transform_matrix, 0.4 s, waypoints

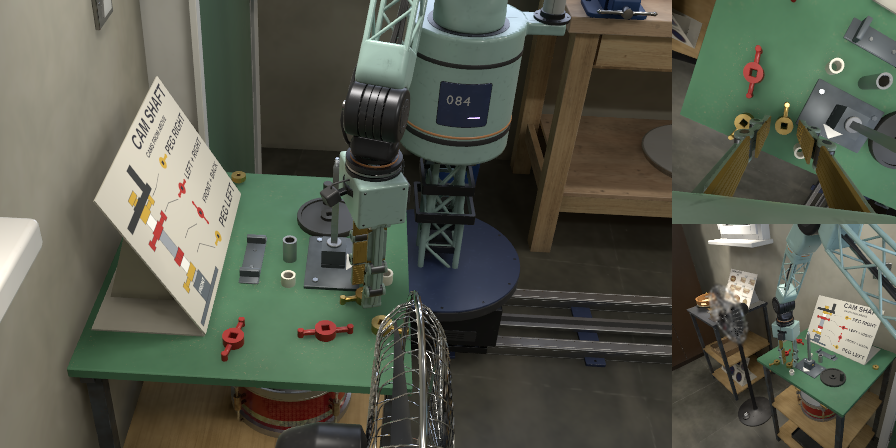R 832 -235 39, 0 0 -100, -96 -30 0, 54. Camera 1955 -280 979, -81 -1 -59, -3 100 3
matrix: 0.295 -0.955 0.001 0.832 -0.955 -0.295 0.003 -0.235 -0.002 -0.001 -1.000 0.039; gripper: 0.054

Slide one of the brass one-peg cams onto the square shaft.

matrix: 0.291 -0.957 0.003 0.833 -0.957 -0.291 0.002 -0.234 -0.001 -0.003 -1.000 0.035
